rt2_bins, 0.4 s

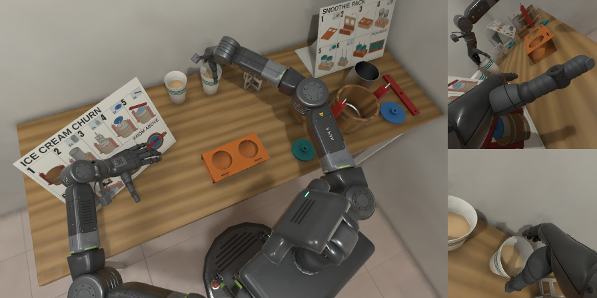R 749 -277 124, 0 0 -100, 94 -34 0, 96, tips 15 -12 123, 21 104 125, 4 106 126, -13 106 122, -28 104 102. L 563 179 74, -1 -20 -98, 4 98 -20, 96, tips 123 -11 37, 24 -128 112, 4 -136 116, -15 -128 112, -39 -123 85. Base. Camera 179 197 949, 28 -32 -90, -63 -78 8

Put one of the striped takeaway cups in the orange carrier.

0 128 128 115 128 128 128 0 128 128 128 128 128 128 128 128 128 128 128 128 128 128 128 128 128 128 128 128 128 0 128 128 128 128 128 128 128 128 128 128 128 128 128 128 128 128 128 128
